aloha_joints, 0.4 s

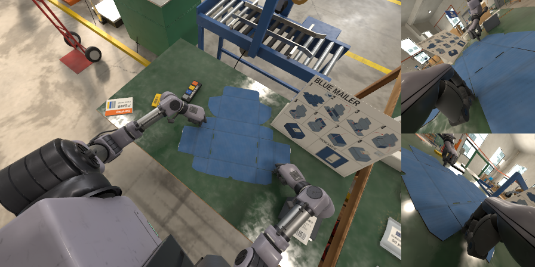R joints 16 1 85 46 -80 -66, 531 -132 832, 10 20 -97, 39 89 23, 0, tips 21 44 81, 20 46 124, 5 43 75, -11 40 66, -27 38 60. L joints -5 31 102 70 -63 -56, 437 300 832, 14 -18 -97, -57 79 -23, 0, tips 21 -44 80, 20 -44 123, 5 -43 74, -11 -40 66, -27 -38 60. Torso joints 510. Base. Camera 199 41 1597, 25 27 -93, 73 -68 0
[-0.094, 0.534, 1.788, 1.225, -1.097, -0.974, 0.00, 0.021, -0.044, 0.080, 0.020, -0.044, 0.123, 0.005, -0.043, 0.074, -0.011, -0.040, 0.066, -0.027, -0.038, 0.060, 0.282, 0.010, 1.488, 0.801, -1.391, -1.146, 0.00, 0.021, 0.044, 0.081, 0.020, 0.046, 0.124, 0.005, 0.043, 0.075, -0.011, 0.040, 0.066, -0.027, 0.038, 0.060, 0.510, 0.000, 0.000, 0.000]

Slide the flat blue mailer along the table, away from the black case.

[-0.105, 0.532, 1.789, 1.225, -1.092, -0.977, 0.00, 0.022, -0.044, 0.081, 0.021, -0.052, 0.126, 0.005, -0.043, 0.074, -0.011, -0.040, 0.066, -0.027, -0.038, 0.060, 0.271, 0.006, 1.490, 0.798, -1.387, -1.149, 0.00, 0.021, 0.044, 0.081, 0.021, 0.055, 0.127, 0.005, 0.044, 0.075, -0.011, 0.040, 0.066, -0.027, 0.038, 0.060, 0.509, -0.055, 0.029, -0.048]
